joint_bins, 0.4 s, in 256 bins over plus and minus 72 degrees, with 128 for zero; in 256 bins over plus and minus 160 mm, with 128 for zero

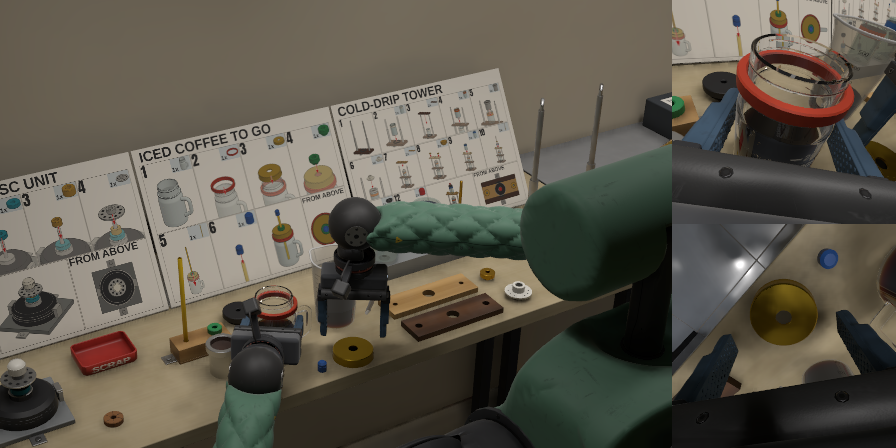R joints 71 35 -76 100 -105 95 -85, 785 -104 858, 0 0 -100, 55 84 0, 92. L joints 24 20 -31 109 -154 38 5, 850 16 875, 80 -57 -19, -58 -82 0, 76. Torso joints 632. Base. Camera -573 736 1979, 75 -44 -50, -51 -86 1

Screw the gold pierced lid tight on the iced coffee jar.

125 128 126 126 125 124 128 212 128 128 128 128 128 128 128 152 128 128 128 128
